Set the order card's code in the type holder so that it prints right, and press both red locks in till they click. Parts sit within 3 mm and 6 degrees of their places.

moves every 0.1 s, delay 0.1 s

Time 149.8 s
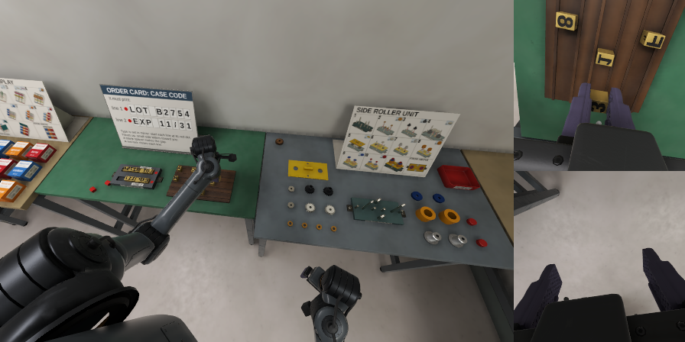C559 R554692252500600500574500433094e540657166 L452686353501600502510498599021e419652275 E542559

L436500504502500500500
L437500504502500500500
L436500504502500501500
L435500504502500501500
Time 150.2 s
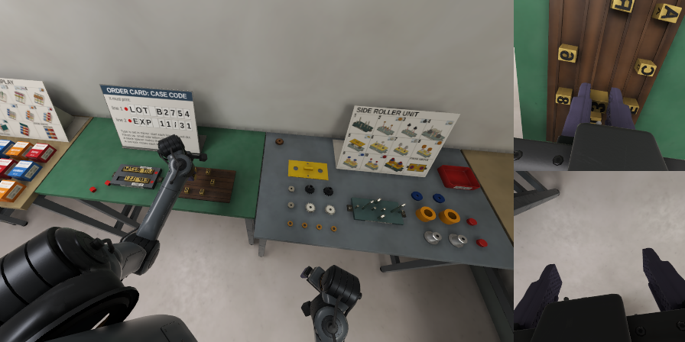C559 R553692252500600500574500433094e540657166 L424686355502600504510495599021e416653270 E542559

L436500503
L436501504502501500500
L436500505
L436500504502500501500
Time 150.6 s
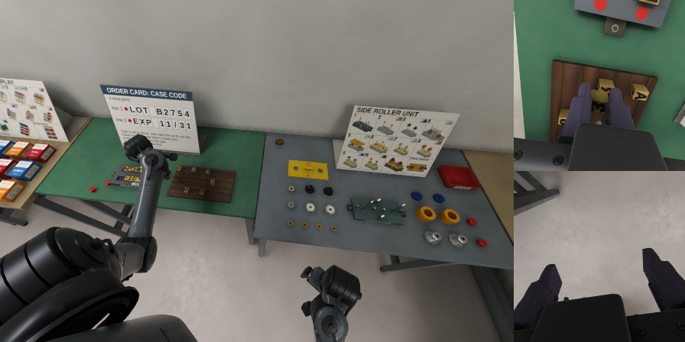C559 R553692252500600500574500433094e540657166 L396686356502600507511493599021e416652273 E542559

L436500504502500501500
L436500504502500500500
L437500505502500500500
L439504505502500501500
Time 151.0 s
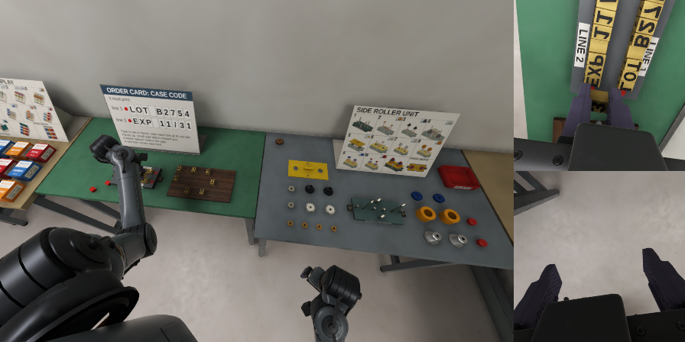C559 R553692252500600500574500433094e540657166 L368686357502599510511490599021e413648283 E542559

L443509504502500501500
L458513503
L474513503
L489508502
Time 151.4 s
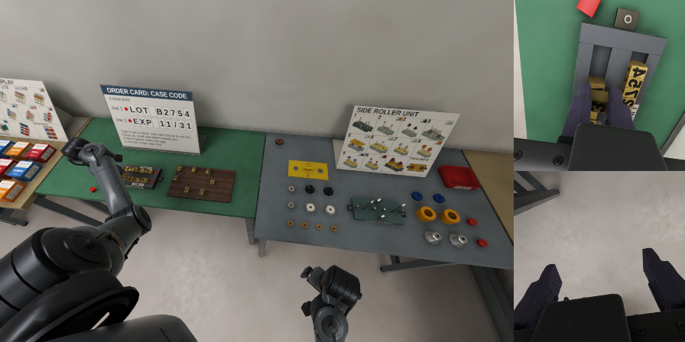C559 R553692252500600500574500433094e540657166 L347691358502599512511488599021e408642292 E542559

hold
L500500501
hold
L500500501
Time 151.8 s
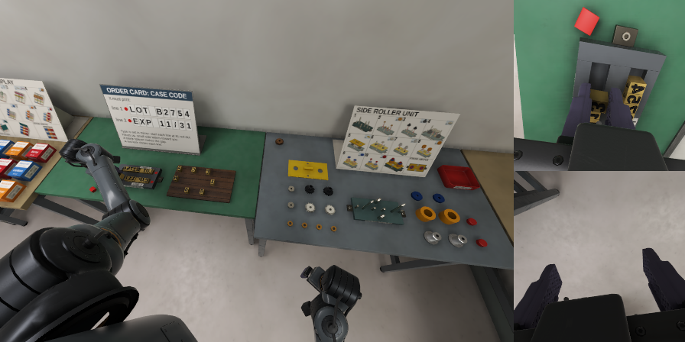C559 R553692252500600500574500433094e540657166 L345692359502599512511488599021e408641292 E542559

L500505500
L501510500
L502511500
L501508500
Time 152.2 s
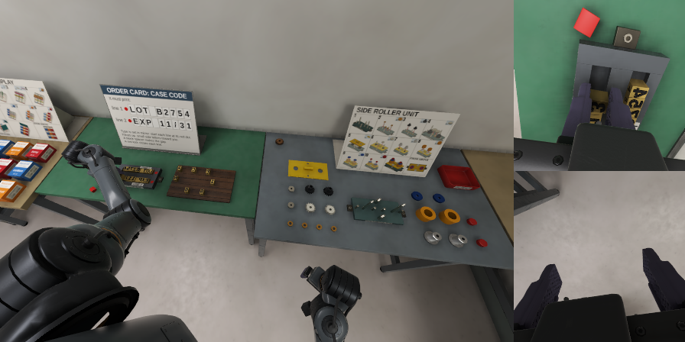C559 R553692252500600500574500433094e540657166 L345696359502599512511488599021e409641293 E542559

L500504499
L500501499
L501502500497501500500
L501503501493501501500
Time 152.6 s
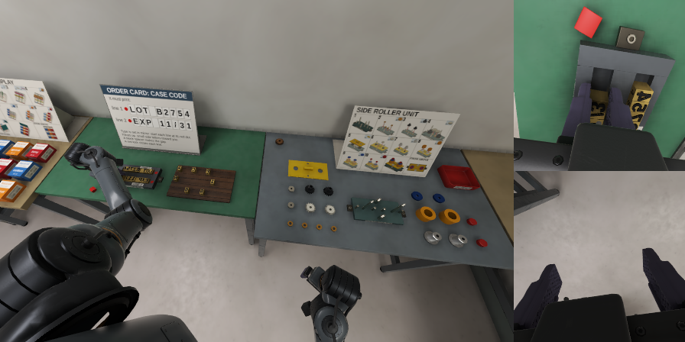C559 R554692252500600500574500433094e540657166 L346697359502599510511490599021e409641293 E542559

L500504501492500501500
L500504501493499501500
L501503501
L501502500499500500500
